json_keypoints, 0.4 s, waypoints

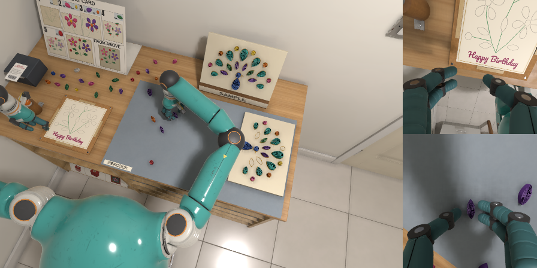R 573 -116 833, -1 0 -100, -73 69 1, 25, tips 0 -22 146, 12 20 147, -12 20 147. L 393 384 912, 1 0 -100, 0 -100 0, 40, tips 0 29 145, 12 -28 147, -12 -28 147. Base. Camera 65 -296 1812, 40 5 -92, 14 -99 1
{"right": {"points": [574.4, -115.9, 952.6, 589.6, -131.3, 832.4, 556.9, -100.3, 832.8], "thumb": [0.0, -21.9, 145.6], "index": [11.5, 20.4, 147.2], "middle": [-11.5, 20.3, 147.2]}, "left": {"points": [392.3, 383.9, 1031.7, 393.4, 354.1, 911.6, 393.4, 414.2, 911.7], "thumb": [0.0, 29.3, 145.4], "index": [11.5, -27.8, 146.8], "middle": [-11.5, -27.8, 146.8]}, "base": [0.0, 0.0, 0.000]}

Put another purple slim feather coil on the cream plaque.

{"right": {"points": [574.4, -115.9, 946.6, 589.1, -130.8, 826.4, 557.4, -100.8, 826.8], "thumb": [0.0, -19.4, 145.6], "index": [11.5, 17.4, 147.1], "middle": [-11.5, 17.3, 147.2]}, "left": {"points": [392.4, 384.0, 1031.6, 393.5, 354.2, 911.6, 393.5, 414.2, 911.7], "thumb": [0.0, 29.6, 145.7], "index": [11.5, -27.8, 146.9], "middle": [-11.5, -27.8, 146.9]}}
